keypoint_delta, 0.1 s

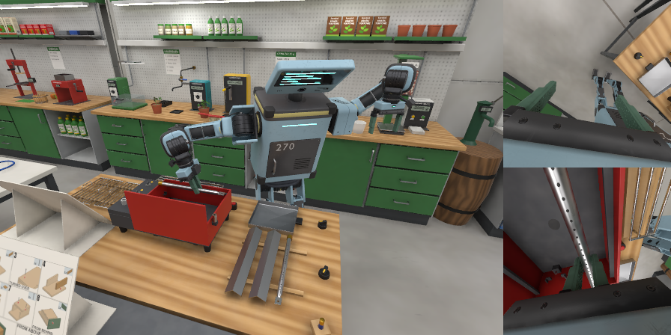R -228 588 929, 30 95 -3, 27 -6 96, 17. L 569 357 1048, 0 100 0, -97 0 -22, 110. Base. Camera 1615, 0 46 89, 100 0 0

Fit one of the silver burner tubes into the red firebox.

R499523500503499517494501484 L500500500 B500500500
